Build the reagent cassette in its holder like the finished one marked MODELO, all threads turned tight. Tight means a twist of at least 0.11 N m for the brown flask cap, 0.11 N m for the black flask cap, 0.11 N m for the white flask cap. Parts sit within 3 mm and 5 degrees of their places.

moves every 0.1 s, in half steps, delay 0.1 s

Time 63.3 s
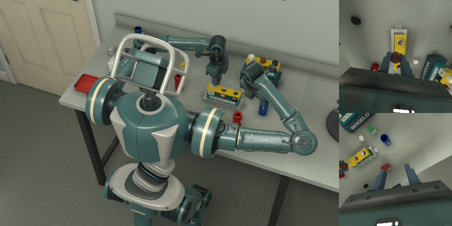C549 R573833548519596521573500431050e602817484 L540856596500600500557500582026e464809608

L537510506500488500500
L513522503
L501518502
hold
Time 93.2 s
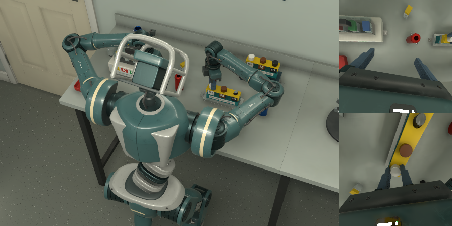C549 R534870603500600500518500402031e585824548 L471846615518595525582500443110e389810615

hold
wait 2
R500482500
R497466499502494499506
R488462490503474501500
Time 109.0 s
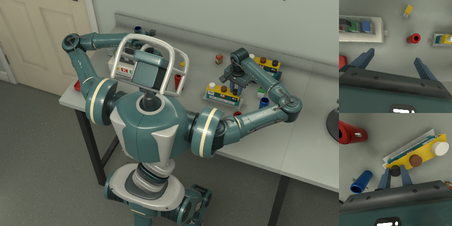C549 R559870591499600500427499568026e598822527 L471846615518595525582500443110e389810615

R500500500498612501500
R500500500497614499500e502492499
R500500500497614499500
R500500500498616501500
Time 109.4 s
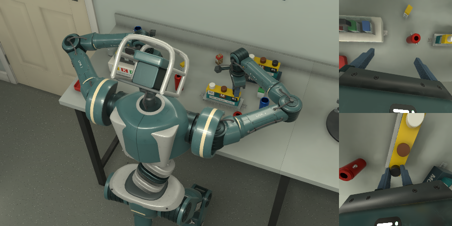C549 R559870591500600500500500600026e598822527 L471846615518595525582500443110e389811615

R499500498498616501500
R499500498498616501500
R499500498498616501500
R499500498498616501500
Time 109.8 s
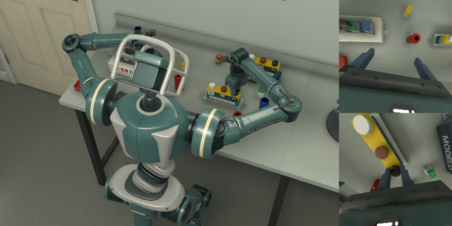C549 R559870591500600500576500565026e598822527 L471846615518595525582500443110e389811615

R499502498498614501500
R499502498498614501500
R499500498498616501500
R500500500498616501500e500496500
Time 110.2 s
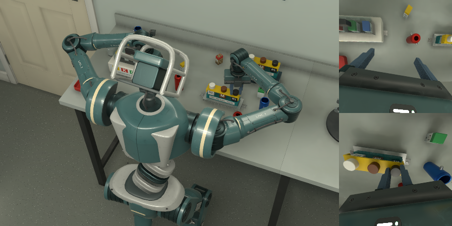C549 R559870591500600501599500485026e598822527 L471846615518595525582500443110e389811615

R500500500498616501500
R498500501498616501500
R498500501498614501500
R500500500499610503500
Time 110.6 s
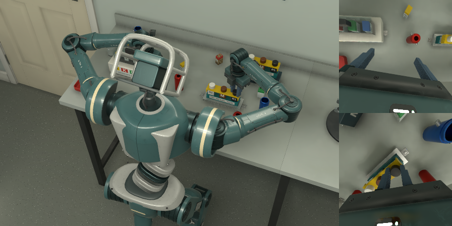C549 R559870591500600500552500415026e598822527 L471846615518595525582500443110e389810615

R500500500501586502500
R500500500500558500500e500494500
R500500500500530500500
hold
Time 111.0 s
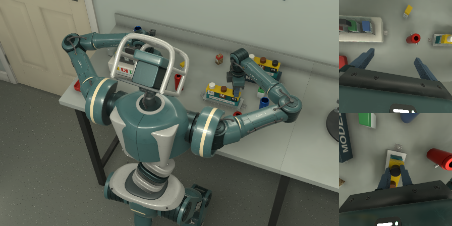C549 R559870591500600500499500400026e598822527 L471846615518595525582500443110e389810615

R500500500500502500500
hold
hold
R500500500500502500510
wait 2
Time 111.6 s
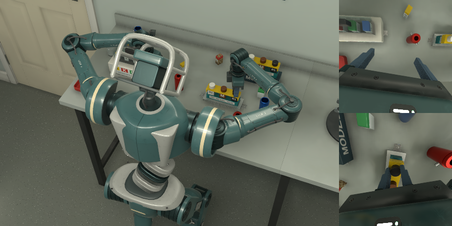C549 R559870591500600500497500400025e598822527 L471846615518595525582500443110e389810615

hold
hold
hold
R502480499500498500500
R504458496502494499540
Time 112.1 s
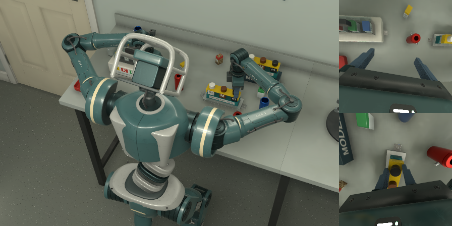C549 R559870591500600500497500400035e598822527 L471846615518595525582500443110e389810615

R521442479508476494540
R538438459513456487540
R557440440515434481540
R569444428514420475540
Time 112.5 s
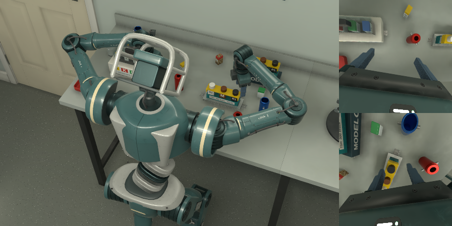C549 R565857585505600508521506402064e601818520 L471846615518595525582500443110e389810615

R568452426511420472540
R560460432506428472532
R545472451504448478500
R529482470503466483500
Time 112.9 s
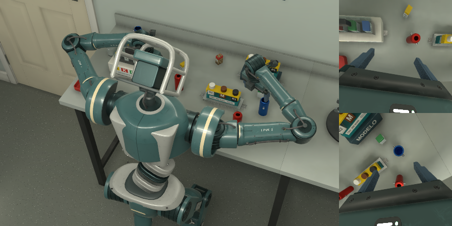C549 R579847570517596521570504429100e604816496 L471846615518595525582500442110e389810615

R513492487500482491500
hold
hold
R500502500
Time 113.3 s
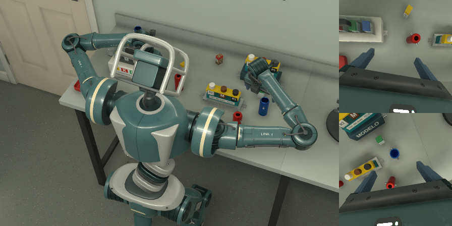C549 R581846567519595524578500438110e603815489 L471846615518595525582500443110e389810615

hold
hold
hold
hold
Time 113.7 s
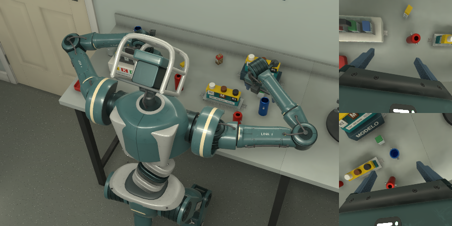C549 R581846567519595524578500438110e603816489 L471846615518595525582500443110e389810615

hold
hold
hold
hold
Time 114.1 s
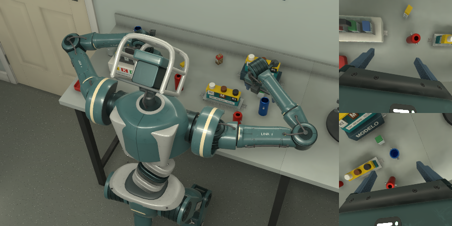C549 R581846567519595524578500437110e603816489 L471846615518595525582500443110e389810615

done
